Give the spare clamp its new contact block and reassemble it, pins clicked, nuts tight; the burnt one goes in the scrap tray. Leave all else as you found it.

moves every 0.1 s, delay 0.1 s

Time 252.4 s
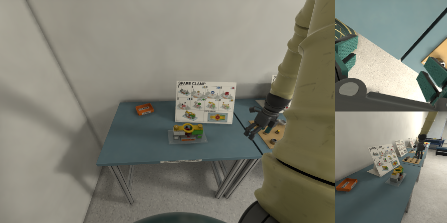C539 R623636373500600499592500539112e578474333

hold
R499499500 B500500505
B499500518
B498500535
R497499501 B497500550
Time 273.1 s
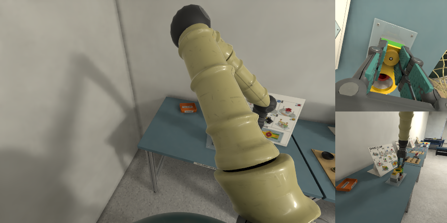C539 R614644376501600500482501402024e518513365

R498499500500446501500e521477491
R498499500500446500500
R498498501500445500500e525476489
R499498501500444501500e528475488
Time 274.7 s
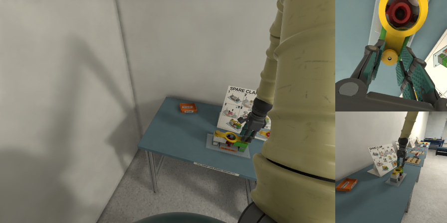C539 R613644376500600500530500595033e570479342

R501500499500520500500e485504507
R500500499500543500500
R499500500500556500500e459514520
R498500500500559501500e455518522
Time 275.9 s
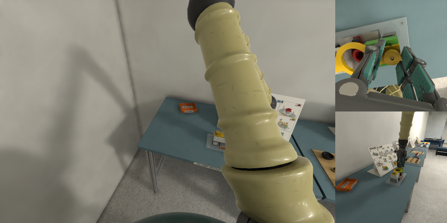C539 R613644376500600500562500422033e529501360

R500500499500554500500e478524510
R500500499500553500500e481523509
R499500500500553500500e483521507
R500500499501554500500e485519506
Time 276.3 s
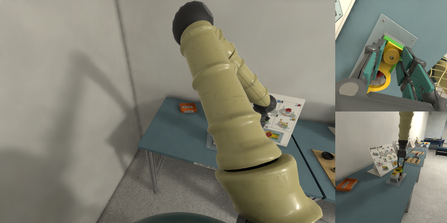C539 R613644376500600500487500401033e520511365

R500500499501554500500e486519506
R500500499500554500500
R500500500500554500500e489518505
R500500500500553500500
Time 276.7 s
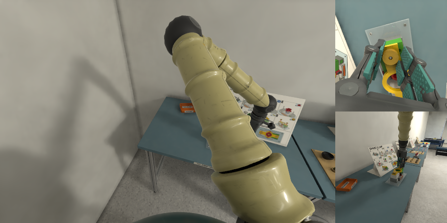C539 R613644376500600500419501441033e514519367

R500500499500552500500e491516504
R500500499500551500500e491515504
R499500500500551500500e492516504
R500500500500551500500
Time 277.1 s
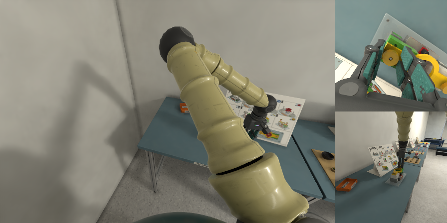C539 R613644376500600500401500514033e509526369

R500500499500551500500e493511502
R500500499501552500500e493513502
R499499500500552500500
R499499500500551500489e494511502
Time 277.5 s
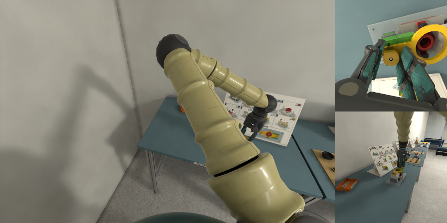C539 R613644376500600501439499579033e506531370

R500500500500536500500
R500500499500515500500
R499500499500503500500
hold
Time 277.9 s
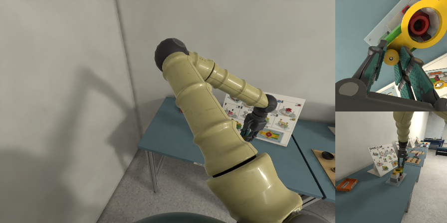C539 R613644376500600501477499597025e505534370

R499500499500500500495
hold
hold
R499500500500478500500e502498500
R499500500500457500500
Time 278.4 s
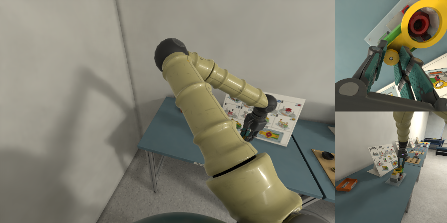C539 R613644376500600501477499597025e505534370

R499500500500448500500e506489498
R499500500500448500500
R499500500500448500500e506488497
R499500500500447500500e507490498
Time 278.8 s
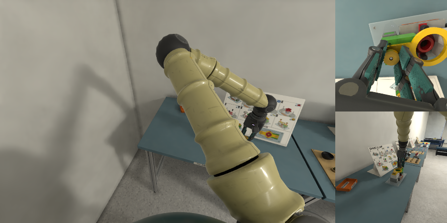C539 R613644376501600500421500561025e507530370

R499500500500447500500
R499500500500448500500e509485497
R499500500500448501500e509487497
R499500500500447501500
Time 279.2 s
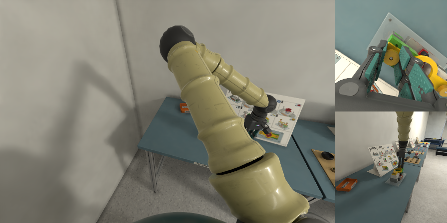C539 R613644376501600501401501489025e510525369

R499499500500446500500e511483495
R499499500500446500500e511484496
R499499500500446500500
R499499500500446500500e515480494
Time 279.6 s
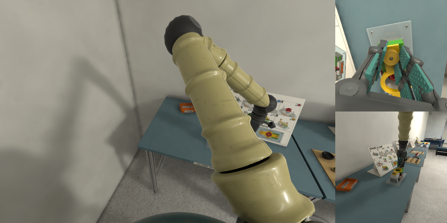C539 R613644376501600501438501421025e514518367

R499499500500445500500
R498499500500445500500e517480492
R499499500500446500500
R499499500499446500500e521478491
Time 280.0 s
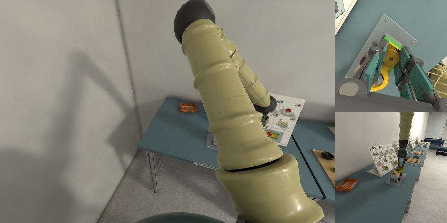C539 R613644376501600501515501401025e521509364

R499499500499445500500e523478490
R499499500500444500500e526476488
R499498501500443500500
R499498501500442500500e535473484
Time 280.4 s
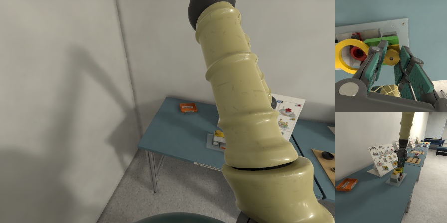C539 R613644376501600500582500443025e531500360

R499498501500441500500
R499498501500440500500e542473480
R499498501500440501500
R499498501500441501500e545478477
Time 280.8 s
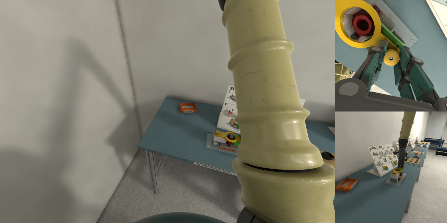C539 R613644375501600500596499526025e547489353

R499497502501441501500e544481477
R499497502501444501510
R499497502501463500508
R499498501501485500500
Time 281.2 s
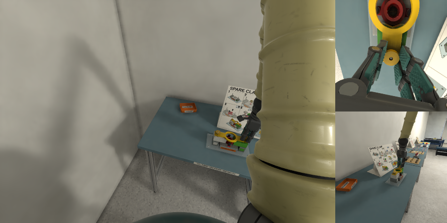C539 R613644375501600500542500591031e565481344

R499499500
R500500499500503501500
R501500499500522501500e485505508
R501500499500543500500
